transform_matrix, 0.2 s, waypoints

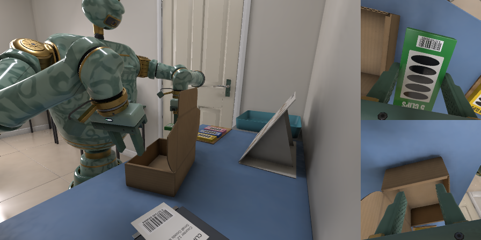R 512 -202 154, -11 40 -91, -96 -27 0, 44. L 423 136 119, -1 0 -100, -27 96 0, 60. Base. Camera 841 -467 328, -55 80 -24, 82 57 2
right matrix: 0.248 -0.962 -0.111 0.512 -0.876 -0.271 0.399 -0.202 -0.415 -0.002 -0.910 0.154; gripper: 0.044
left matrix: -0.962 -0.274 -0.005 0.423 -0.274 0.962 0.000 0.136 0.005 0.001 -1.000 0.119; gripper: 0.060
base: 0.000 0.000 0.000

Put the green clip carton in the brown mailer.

right matrix: 0.246 -0.963 -0.109 0.513 -0.876 -0.269 0.401 -0.201 -0.415 -0.003 -0.910 0.153
left matrix: -0.962 -0.273 -0.002 0.458 -0.273 0.962 -0.007 0.038 0.003 -0.006 -1.000 0.119; gripper: 0.050
